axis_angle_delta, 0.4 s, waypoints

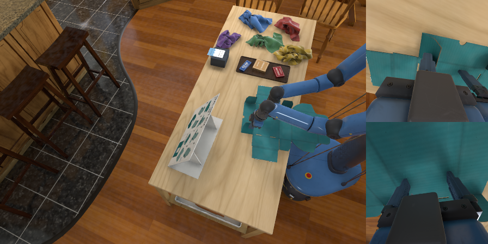R 504 -36 15, 0 0 -100, 100 1 0, 90. L 596 98 57, 17 1 -99, 2 -100 -1, 0. Base. Camera 768 808 1296, 17 -47 -87, -97 -22 -7

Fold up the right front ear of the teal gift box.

right position: 0.0 0.0 -1.2; rotation: 0.77 -0.51 -0.38 0.1; gripper: 9.0
left position: 0.2 -1.6 -3.4; rotation: -0.97 -0.08 -0.21 0.2
base: 0.0 0.0 0.0
